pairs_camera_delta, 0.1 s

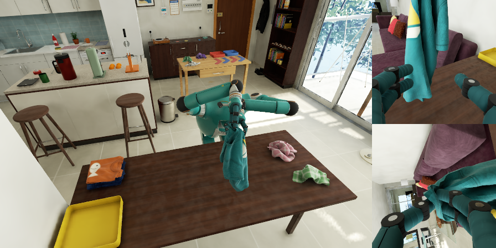R 212 9 831, -16 84 -53, 10 54 83, 0, tips 0 -3 144, 12 10 147, -12 17 145. L 267 52 1046, -31 75 -58, -94 -16 30, 60, tips 0 39 146, 12 -38 146, -12 -38 147. Base. Camera 959, -5 -82 -58

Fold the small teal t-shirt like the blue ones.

R: position x=+0 y=+0 z=+0 thumb thumb_x=+0 thumb_y=+8 thumb_z=-4 index index_x=+0 index_y=-9 index_z=-4 middle middle_x=+0 middle_y=-4 middle_z=-1 | L: position x=+0 y=+0 z=+0 grip=-1 thumb thumb_x=+0 thumb_y=+0 thumb_z=+0 index index_x=+0 index_y=+0 index_z=+0 middle middle_x=+0 middle_y=+0 middle_z=+0 | base forward=+0 left=+0 turn_left=+0.0
